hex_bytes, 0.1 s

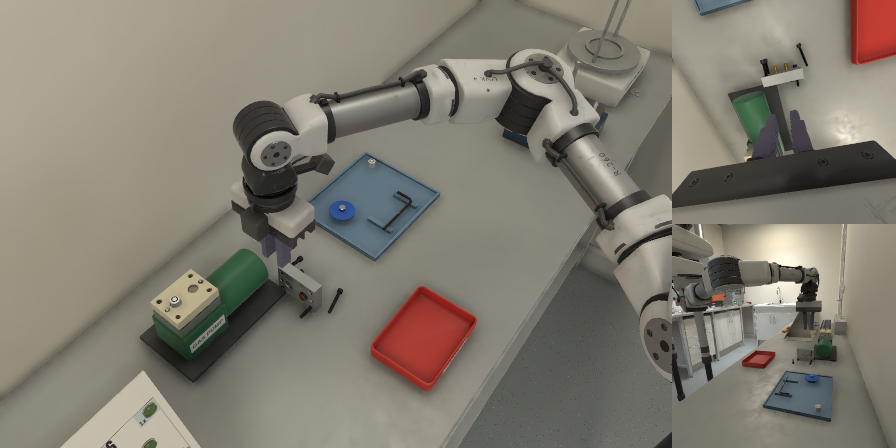R -69 714 570, 1 100 1, 78 0 -62, 18. Base. Camera 866, 2 75 66, 100 -3 0

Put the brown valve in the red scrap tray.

8358198C6800800800D51800800800
